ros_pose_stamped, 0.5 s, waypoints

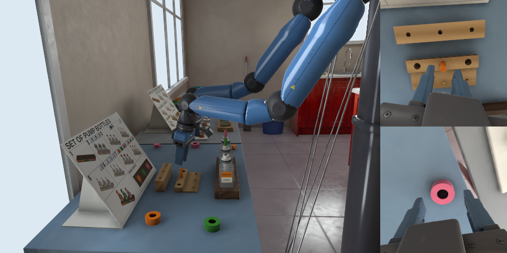R 572 -393 59, 0 0 -100, -26 -97 0, 66. L 583 31 96, 20 -5 -98, -26 -97 0, 32. Base. Camera 416 1052 499, 12 -96 -26, -99 -11 -5
right_pose: {position: {x: 0.5721, y: -0.3928, z: 0.0590}, orientation: {x: -0.992, y: 0.129, z: -0.002, w: 0.000}}
right_gripper: {position: 0.0664}
left_pose: {position: {x: 0.5833, y: 0.0314, z: 0.0965}, orientation: {x: 0.986, y: -0.129, z: 0.103, w: 0.014}}
left_gripper: {position: 0.0316}
base: {forward: 0.0000, left: 0.0000, turn_left: 0.000}

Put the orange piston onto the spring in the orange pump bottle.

right_pose: {position: {x: 0.5721, y: -0.3928, z: 0.0591}, orientation: {x: -0.992, y: 0.129, z: -0.002, w: 0.000}}
left_pose: {position: {x: 0.5830, y: 0.0312, z: 0.0753}, orientation: {x: 0.986, y: -0.129, z: 0.104, w: 0.013}}
base: {forward: 0.0001, left: 0.0000, turn_left: 0.000}
